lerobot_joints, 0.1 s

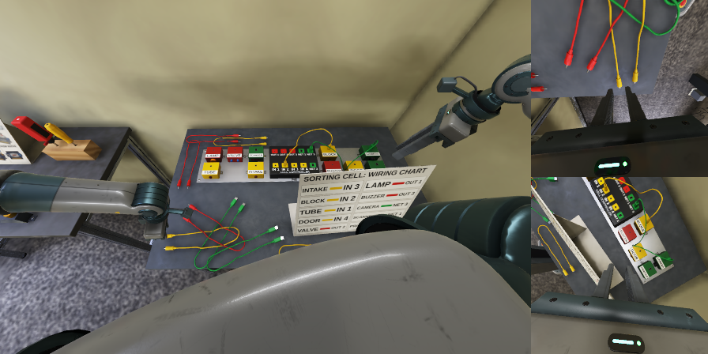R joints 110 113 -99 131 -86 88 -14, 318 -537 1095, 20 14 -97, 55 -84 -1, 28. L joints 84 39 -125 132 -121 85 1, 398 270 875, 5 32 -94, -98 18 1, 28. Torso joints 813. Base. Head -19 58. Camera 118 -24 1524, 49 -17 -85, -33 -95 0
{"right_j1.pos": 109.9, "right_j2.pos": 113.4, "right_j3.pos": -99.1, "right_j4.pos": 131.3, "right_j5.pos": -86.0, "right_j6.pos": 88.2, "right_j7.pos": -14.1, "right_grip.pos": 22, "left_j1.pos": 83.7, "left_j2.pos": 38.9, "left_j3.pos": -124.8, "left_j4.pos": 132.2, "left_j5.pos": -121.1, "left_j6.pos": 85.2, "left_j7.pos": 1.4, "left_grip.pos": 22, "t1.pos": 813.4, "forward.pos": 0.0, "left.pos": 0.0, "turn_left.pos": 0.0, "pan.pos": -19.0, "tilt.pos": 58.4}

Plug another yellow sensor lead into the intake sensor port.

{"right_j1.pos": 109.9, "right_j2.pos": 113.4, "right_j3.pos": -99.1, "right_j4.pos": 131.3, "right_j5.pos": -86.0, "right_j6.pos": 88.1, "right_j7.pos": -14.2, "right_grip.pos": 22, "left_j1.pos": 82.9, "left_j2.pos": 37.4, "left_j3.pos": -125.4, "left_j4.pos": 131.7, "left_j5.pos": -121.8, "left_j6.pos": 86.9, "left_j7.pos": 2.9, "left_grip.pos": 22, "t1.pos": 813.4, "forward.pos": 0.0, "left.pos": -0.1, "turn_left.pos": 0.0, "pan.pos": -19.0, "tilt.pos": 58.4}
